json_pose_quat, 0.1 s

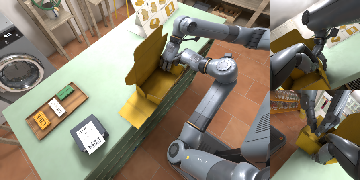R 519 -125 27, -2 -1 -100, -7 100 -1, 11, tips 17 38 122, 25 66 124, 6 66 124, -14 65 120. L 466 -124 113, 46 -18 -87, -89 -4 -46, 0, tips 16 -40 123, 24 -52 125, 6 -50 124, -13 -51 121. Base. Camera 311 339 646, 37 -32 -87, -75 -65 -8
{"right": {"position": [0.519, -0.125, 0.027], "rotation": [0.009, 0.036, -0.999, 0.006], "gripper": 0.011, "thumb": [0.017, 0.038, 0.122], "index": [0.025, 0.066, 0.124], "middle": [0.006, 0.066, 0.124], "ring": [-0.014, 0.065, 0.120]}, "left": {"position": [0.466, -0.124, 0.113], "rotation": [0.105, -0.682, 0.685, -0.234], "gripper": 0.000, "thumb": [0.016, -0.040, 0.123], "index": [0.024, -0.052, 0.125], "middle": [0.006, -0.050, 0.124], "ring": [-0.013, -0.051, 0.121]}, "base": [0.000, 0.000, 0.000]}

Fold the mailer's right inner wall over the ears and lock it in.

{"right": {"position": [0.519, -0.125, 0.028], "gripper": 0.000, "thumb": [0.019, 0.056, 0.115], "index": [0.025, 0.053, 0.120], "middle": [0.006, 0.059, 0.121], "ring": [-0.015, 0.063, 0.119]}, "left": {"position": [0.469, -0.122, 0.096], "rotation": [0.103, -0.677, 0.690, -0.234], "thumb": [0.016, -0.043, 0.122], "index": [0.024, -0.050, 0.124]}}
